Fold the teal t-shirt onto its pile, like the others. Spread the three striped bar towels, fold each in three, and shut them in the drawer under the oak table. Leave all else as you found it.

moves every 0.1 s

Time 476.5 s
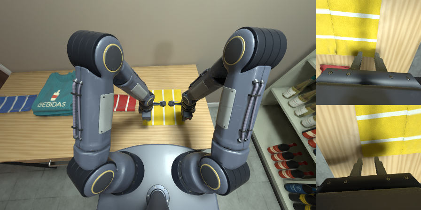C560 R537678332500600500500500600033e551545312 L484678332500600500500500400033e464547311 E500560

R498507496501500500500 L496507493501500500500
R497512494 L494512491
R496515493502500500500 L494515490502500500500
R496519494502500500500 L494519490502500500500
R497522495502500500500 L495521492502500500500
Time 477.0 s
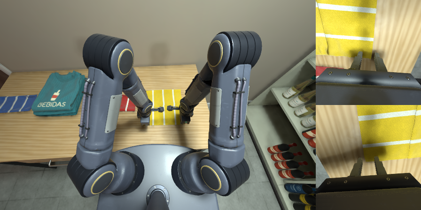C560 R535686330500600502500498600033e544549317 L481686328500600503500503400033e470550313 E500560

R498522497 L497522495
R499520498501500500500 L499520498501500500500
R500516499 L500516499
R500511499 L500511499
R500505499 L500506499
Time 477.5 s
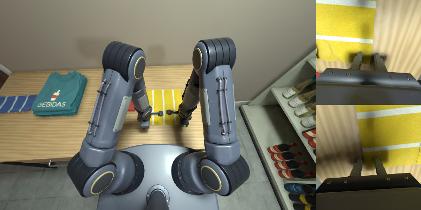C560 R535695329500600503500497600033e536558323 L481695327500600503500503400033e477558318 E500560

R500502499
hold
R500502499500500500497 L500502500501500500497
hold
R500502499501500500493 L500502500501500500493
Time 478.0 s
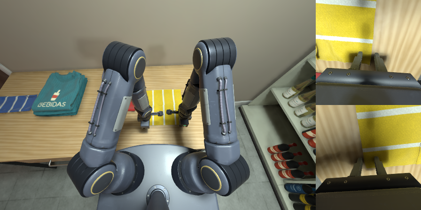C560 R535695330500600503500497600033e537558323 L481695327500600504500504400033e477558318 E500560

R500502500
R500502501501500500489 L500502501501500500488
L500502503
R500502503501500500495 L500502503501500500496
R500502503502500500500 L500502503502500500500
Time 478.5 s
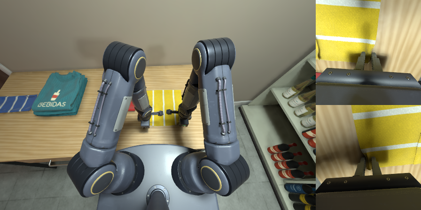C560 R535695330500600505500495600017e536558323 L481695328500600505500505400017e477558318 E500560

R500502502502500500496 L499502502502500500496
R500502502 L499502502
R500502503500500500494 L499502503500500500493
R500502504500500500494 L499502504500500500493
R500502502500500500495 L499503501500500500495
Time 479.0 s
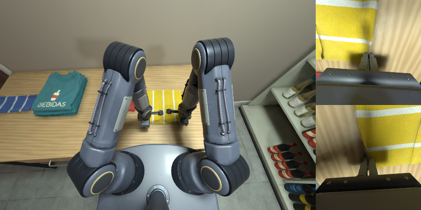C560 R535695331500600506500494600004e535558323 L481695329500600506500506400003e477558318 E500560

R500502502 L499503501
R500503502 L499503502
R500503503 L499503503
R500503503 L499503502
hold
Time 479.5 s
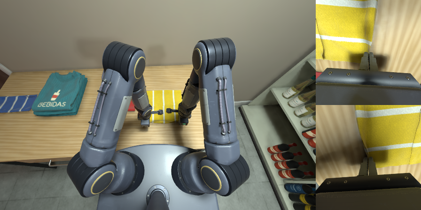C560 R535695333500600506500494600002e536558323 L481694330500600506500506400002e477558318 E500560

hold
hold
hold
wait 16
R500498501 L500499501
R501494501499500500500 L500494502499500500500
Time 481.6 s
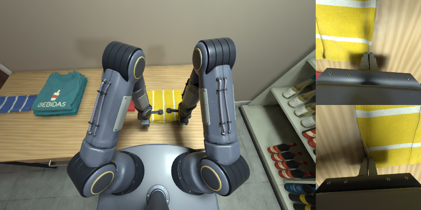C560 R535694333500600506500494600002e537558323 L481694330500600506500506400002e476558318 E500560

R501487502497500500500 L501487502497500500500
R500481503496500500500 L501481503496500500500
R500477506497500500500 L501478505497500500500
R500475508497500500500 L501476508497500500500
R500476510497500500500 L500476511497500500500
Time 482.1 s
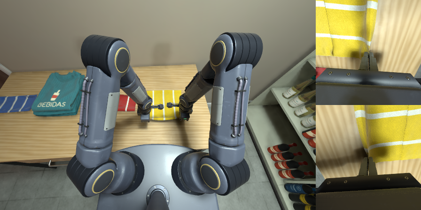C560 R535685335500600501500499600002e548551318 L482685333500600501500501400002e466551316 E500560

R500478513497500500500 L499478513497500500500
R500481515497500500500 L500480515497500500500
R500482517496500500500 L500482516496500500500
R500484518496500500500 L500484518496500500500
R499485521497500500500 L500485521497500500500
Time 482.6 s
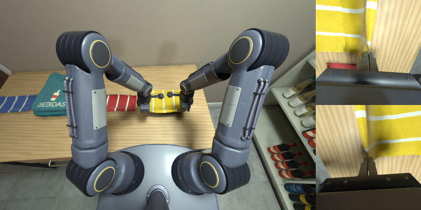C560 R536675344500600494500506600002e557548315 L481675341500600494500494400002e455549315 E500560

R499488522497500500500 L500488523497500500500
R500491523497500500500 L499491524497500500500
R500496523496500500500 L500496523496500500500
R500499524496500500500 L500499524496500500500
R500500524496500500500 L500501524496500500500
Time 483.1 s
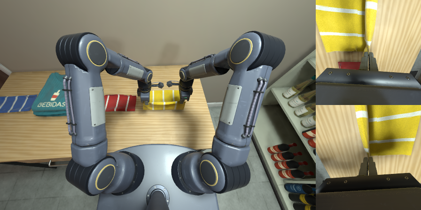C560 R535671356500599488500512599002e559553319 L481671354500599488500488401002e451553320 E500560

R500500524496500500500 L500500525496500500500
R499501523496500500500 L500501524496500500500
R499502523496500500500 L500502523496500500500
R500505523497500500500 L500505523497500500500
R501508522497500500500 L500508522497500500500
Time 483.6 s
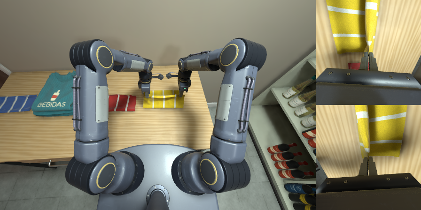C560 R535673368500598481500519598002e558562326 L481673366500598481500481402002e452563327 E500560

R500512521497500500500 L500512520497500500500
R499515520497500500500 L499515520497500500500
R499516519497500500500 L499516519497500500500
R500516518497500500500 L500517518497500500500
R500517517497500500500 L501517517497500500500
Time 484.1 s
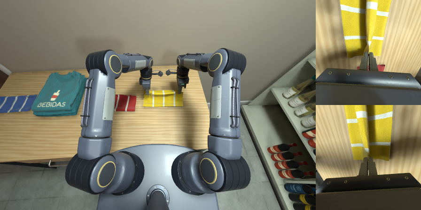C560 R535680379500597475500525597002e556576334 L481680377500597475500475403002e454577334 E500560

R500518515498500500500 L500518516498500500500
R500518513498500499500 L499518514498500500500
R500516511498500499500 L500516511498500500500
R500513509 L500513508
R500510506499500500500 L500509505499500500500
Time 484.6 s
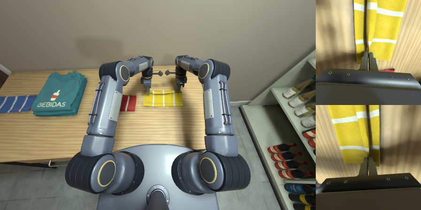C560 R535689386500596471500529596002e552591338 L481689384500596471500471404002e457592338 E500560

R500505502 L500504502
hold
hold
hold
L499500499
R500499499500500500524 L499500499500500500524
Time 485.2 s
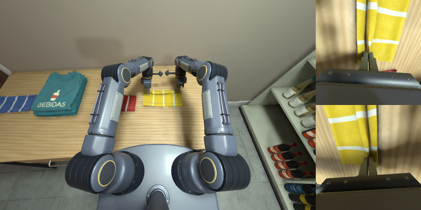C560 R535690387500596470500530596002e552593339 L481690385500596471500471404002e457595338 E500560

R500499500 L500500500
R500500502 L500500502
R500500503 L500500503
R500500503501500500500 L500499503501500499500
R500499503 L500498503
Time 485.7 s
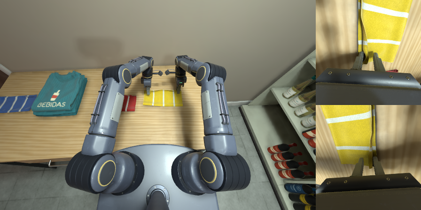C560 R535691388500596471500529596026e551595339 L481690387500596471500471404026e458596338 E500560

R500498503501500500500 L499498504501500500500
R499498503501500500500 L500499503
R499498504 L500499503501500500500
R500498507502500500500 L500498506503500500500
R500497509504500500500 L499497510504500500500
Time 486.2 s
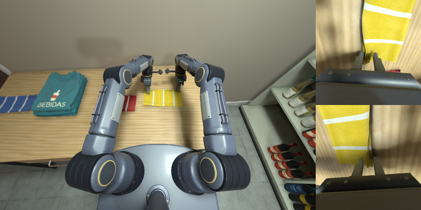C560 R535690392500596473500527596026e550596339 L481690390500597474500474403026e458598339 E500560

R500496511505500500500 L500496512504500500500
R500495510504500500503 L500495510504500500503
R500492507504500500500 L500492506504500500500
R500487502504500500507 L499487503504500500507
R500480500505500500500 L499480501505500500500
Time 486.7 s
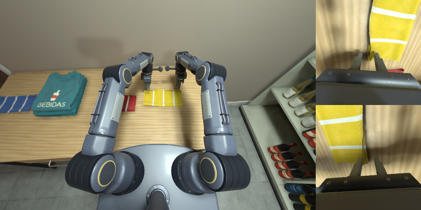C560 R535686396500598480500520598033e551593339 L481686394500598480500480402033e458596338 E500560

R500475499505500500500 L499474500505500500500
R500470498505500500500 L500470499505500500500
R500469496504500500500 L500470498504500500500
R501468494504500500500 L499468495504500500500
R502468490503500500500 L497468492504500500500
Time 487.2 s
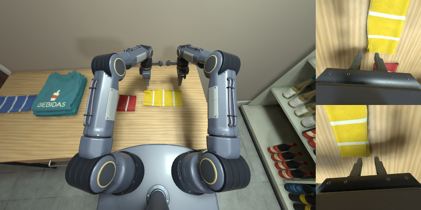C560 R536671394500599488500512599033e553578334 L481671393500599489500489401033e456580335 E500560

R502469487503500500500 L497469488504500500500
R502470484503500500500 L496471486503500500500
R503471482504500500500 L495471483503500500500
R504472480504500500500 L495472481503500500500
R505472477503500500500 L495471477503500500500
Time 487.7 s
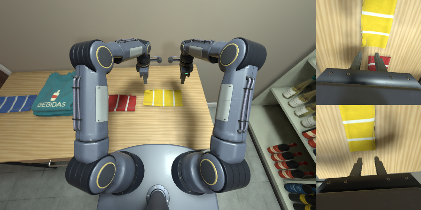C560 R537656386500600495500505600033e558560325 L479656386500600495500495400033e451562326 E500560

R505473475503500500500 L494473475503500500500
R505476475503500500500 L493476476503500500500e493471477
R504479476503500500500 L494479477503500500500
R504484480 L495484480
R503488485501500500500 L496488485501500500500
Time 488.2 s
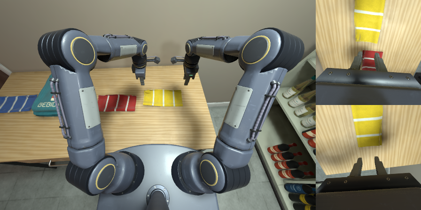C560 R540646375500600500500500600033e562547313 L476646375500600500500500400033e447548315 E500560

R502493491 L497494491
hold
hold
hold
L500499499 B499501500
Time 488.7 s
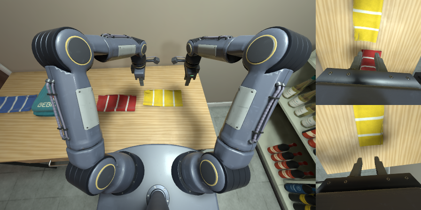C560 R540645374500600500500500600033e563545310 L476645373500600500500500400033e446546313 E500560

B495503500
B489507501
L499499498501500500500 B482511501
B476516501
B471519501
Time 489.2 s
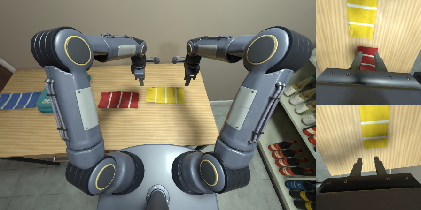C560 R540645373500600500500500600033e564545311 L476645373500600500500500400033e446546314 E500560

B466522502
B460525502
B455529502
B451532502
B447534503
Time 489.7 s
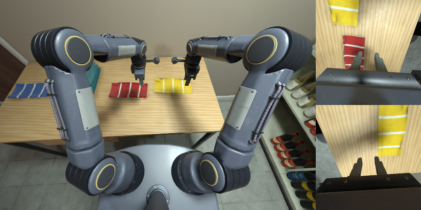C560 R540645373500600500500500600033e565545313 L476645373500600500500500400033e447546315 E500560

B445535503
R500500500 B441538503
B439539503
B436541503
B436541503
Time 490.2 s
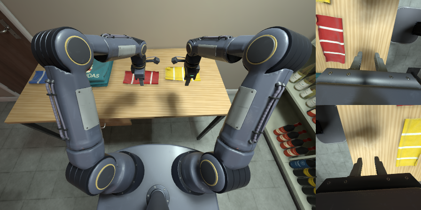C560 R540645374500600500500500600033e565545314 L476645374500600500500500400033e448546316 E500560

B436542503
B435542503
B436541503
B436541503
B439539503
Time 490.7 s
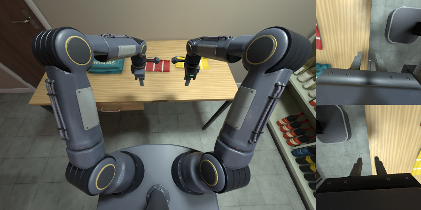C560 R540645374500600500500500600033e565545314 L476645374500600500500500400033e448546316 E500560

L500499499 B442537503
B445536503
B449533502
B452531502
B457527502
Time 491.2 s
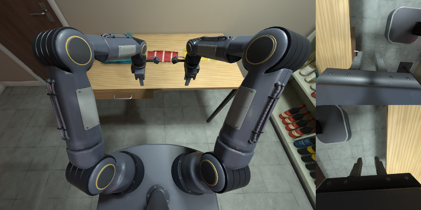C560 R540645374500600500500500600033e565545313 L476645374500600500500500400033e448546315 E500560

B461525502
B467521502
B472518501
B479514501
B485510501
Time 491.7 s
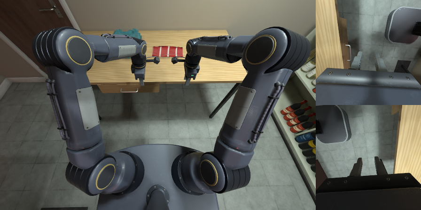C560 R540645374500600500500500600033e564545312 L476645374500600500500500400033e447546314 E500560

B491506501
hold
hold
hold
hold
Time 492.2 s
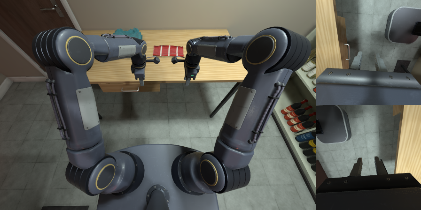C560 R540645374500600500500500600033e563545310 L476645374500600500500500400033e446546313 E500560

hold
hold
hold
L494505499502500500500
L488512499505500500500
L480521500508500500500
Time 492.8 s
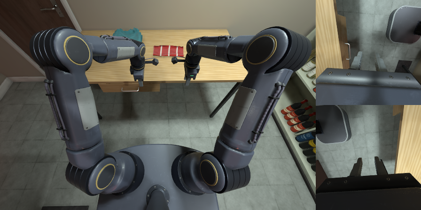C560 R540645374500600500500500600033e563545310 L474647374500600503500503400033e445546312 E500560

L476528502511500500497
L471535504513500500500
L470537506514500500500
L470538508514499500500
L472538510514499500497
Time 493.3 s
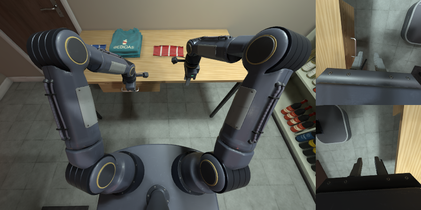C560 R540645374500600500500500600033e563545311 L460665377500597525501525403030e442548315 E500560

L476536513515500500500
L478536515515500501500
L481536517515500501500
L483537518515500500500
L486536520513500500500
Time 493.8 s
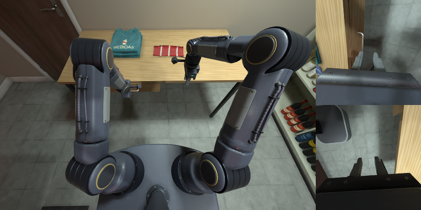C560 R540645374500600500500500600033e563545310 L449684384500588548501548412027e455561325 E500560

L488535522510500500500
L488535525508500500500
L488535526508499500500
L490532526507500501500
L492528525506500501500
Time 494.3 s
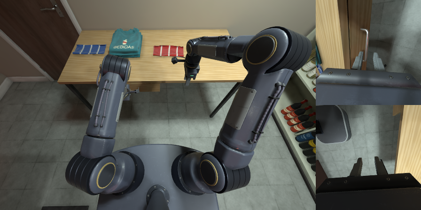C560 R540645373500600500500500600033e563545310 L443703397500580560501560420027e461584336 E500560

L493523520505500500500
L496516515
L498508508502500500500
hold
hold
